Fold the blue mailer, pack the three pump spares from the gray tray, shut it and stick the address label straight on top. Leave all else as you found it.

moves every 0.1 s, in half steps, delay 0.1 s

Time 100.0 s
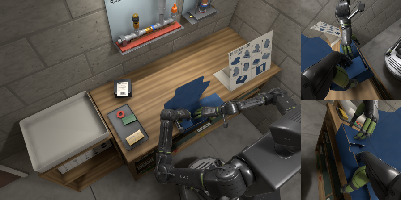C558 R589796395492600503403492521096t516491624i521605624m504607625r488607622l472605602e690745411 L553781386508600505414509449054t515489625i521418626m504421625r488419622l473417610e520755303

Rt499499499
Lt500499500m501498500
Rm501489503
Rt500501501
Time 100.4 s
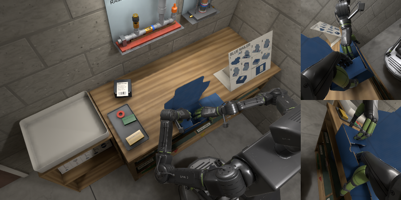C558 R589796395492600503403492521096t515487622i521605624m504607625r488607622l472605602e690745411 L553781386508600505414509449053t515488624i521419626m504419625r488419622l473417610e520755303

Lm500499501
hold
R508530498494496484500 Lm500500501
R509530501494492484500
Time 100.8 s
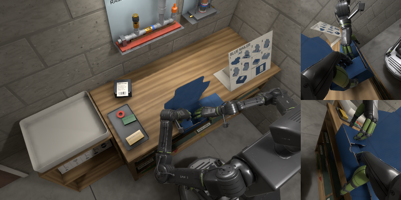C558 R589796395492600503403492521096t515488623i521605624m504607625r488607622l472605602e690745411 L553781386508600505415509449053t515487624i521419626m504418625r488419622l473417610e520755303

R511530505495488482500
R511530505495484482500
R511530505494486484500m502490503 Lm499500500
R512532503494492484500 Lm499501500
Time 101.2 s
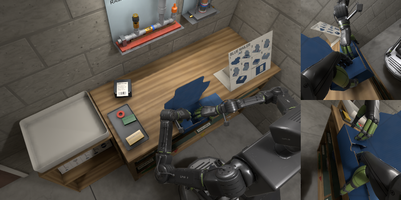C558 R589796396493600502401492512096t515488623i521605624m503606625r488607622l472605602e690743412 L553781386508600505415509449053t515487624i521419626m504419626r488419622l473417610e520755303

Rt499500500m504490504
hold
R509530501494498484500m504489504
hold
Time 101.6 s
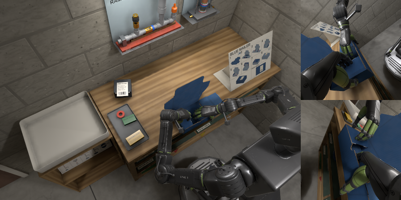C558 R589796397492600502401492509096t516488623i521605624m503607625r488607622l472605602e691742412 L553781386508600505414509449053t515487624i521419626m504418626r488419622l473417610e520755303

Rm504488503 Lm500502500
R510532499495498482500t498500500 Lt500499500i500501500m500501500r500502500l500501500
L496508502499500502500t500493499i500504499m501503499
Rt497500500 L494514506497500505500t501485498i500507499m501505499r500506500l500505500
Rt497501500 L491522506496500507500t502475495i499513498m500508498
